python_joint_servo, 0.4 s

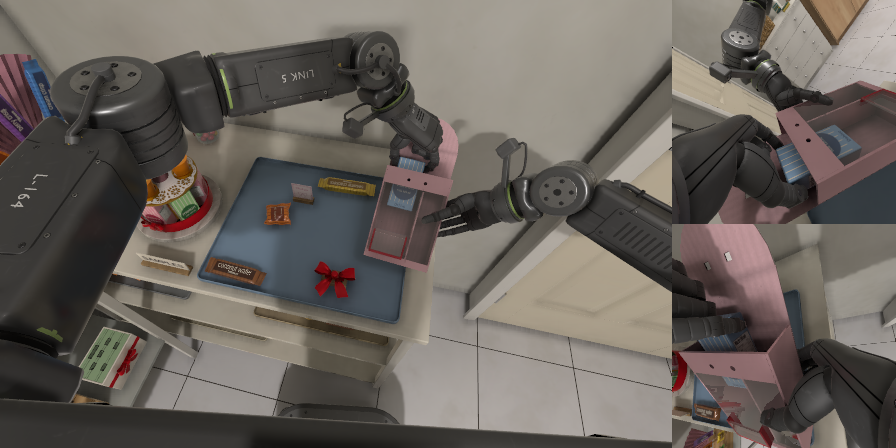R joints 40 61 -54 111 90 -53 90, 459 -138 163, -21 91 -35, 62 -15 -77, 42, tips 13 11 105, 17 66 105, 3 66 105, -10 66 102, -23 60 92. L joints 88 8 -94 69 -66 55 122, 537 -109 215, 16 -3 -99, 29 96 2, 28, tips 13 -11 105, 13 -64 105, 5 -38 53, -8 -36 47, -18 -35 43. Torso joints 773. Base. Head 3 56. Camera 126 2 631, 55 3 -83, 6 -100 0
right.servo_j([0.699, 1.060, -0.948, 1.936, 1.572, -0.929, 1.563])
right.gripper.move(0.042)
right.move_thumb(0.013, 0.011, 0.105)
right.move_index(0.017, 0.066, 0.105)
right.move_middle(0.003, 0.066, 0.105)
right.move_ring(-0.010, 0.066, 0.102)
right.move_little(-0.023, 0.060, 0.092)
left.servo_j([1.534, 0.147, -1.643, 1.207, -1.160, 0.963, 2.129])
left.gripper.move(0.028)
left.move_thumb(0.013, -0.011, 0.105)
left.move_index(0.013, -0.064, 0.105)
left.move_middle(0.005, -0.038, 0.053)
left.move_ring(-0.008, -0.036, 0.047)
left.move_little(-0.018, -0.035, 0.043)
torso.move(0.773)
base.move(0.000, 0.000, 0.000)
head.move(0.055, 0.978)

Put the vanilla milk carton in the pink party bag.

right.servo_j([0.701, 1.059, -0.947, 1.933, 1.585, -0.938, 1.562])
right.gripper.move(0.027)
right.move_thumb(0.014, 0.042, 0.096)
right.move_index(0.017, 0.049, 0.102)
right.move_middle(0.004, 0.056, 0.103)
right.move_ring(-0.010, 0.062, 0.101)
right.move_little(-0.022, 0.061, 0.092)
left.servo_j([1.535, 0.148, -1.644, 1.209, -1.161, 0.962, 2.131])
left.gripper.move(0.032)
left.move_thumb(0.013, -0.008, 0.105)
left.move_index(0.013, -0.067, 0.105)
left.move_ring(-0.009, -0.034, 0.047)
left.move_little(-0.018, -0.034, 0.043)
